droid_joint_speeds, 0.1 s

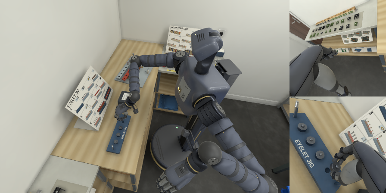R joints 75 28 -97 109 36 -75 84, 516 -31 74, 0 0 -100, 99 12 0, 20, tips 15 29 124, 24 63 126, 6 64 125, -10 43 56, -22 42 51. L joints 127 111 -90 136 -98 94 -144, 328 442 316, 0 0 -100, -97 -26 0, 96, tips 15 12 123, 21 -106 124, 4 -106 125, -13 -107 122, -28 -104 102. Torso joints 699. Base. Camera 475 560 990, -13 -64 -76, -98 17 2

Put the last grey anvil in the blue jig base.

[-0.08, 0.00, -0.04, -0.04, -0.09, 0.05, 0.02, 0.95, 0.000, 0.000, 0.000, 0.000, 0.000, 0.000, 0.000, 0.000, 0.000, 0.000, 0.000, 0.000, 0.000, 0.000, 0.000, 0.00, 0.00, 0.00, 0.00, 0.00, 0.00, 0.00, 0.00, 0.000, 0.000, 0.000, 0.000, 0.000, 0.000, 0.000, 0.000, 0.000, 0.000, 0.000, 0.000, 0.000, 0.000, 0.000, -0.001, 0.000, 0.000, 0.00]
